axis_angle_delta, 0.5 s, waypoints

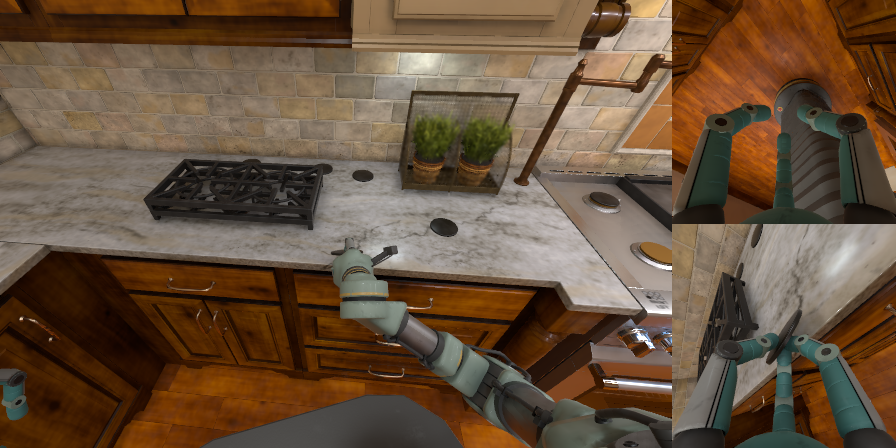R 550 -164 66, 85 -15 -50, -50 9 -86, 3, tips 0 -15 147, 6 4 146, -5 3 147. L 300 382 148, 1 0 -100, 87 -50 1, 35, tips 0 26 147, 22 -13 146, -22 -13 146. Base. Head -14 41. Camera 106 -19 585, 73 -19 -66, -25 -97 0

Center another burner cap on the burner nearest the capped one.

right position: -5.4 -0.1 5.8; rotation: -0.02 0.35 0.94 4.7; gripper: 0.1; thumb: 0.0 1.2 -0.6; index: -1.6 -0.9 -1.0; middle: 1.6 -1.0 -1.1
left position: -0.1 0.0 0.0; rotation: 0.59 -0.81 0.02 0.1; gripper: 3.5; thumb: 0.0 0.1 -0.1; index: 0.1 0.0 0.0; middle: 0.0 0.0 0.0
base: 0.0 0.0 0.0
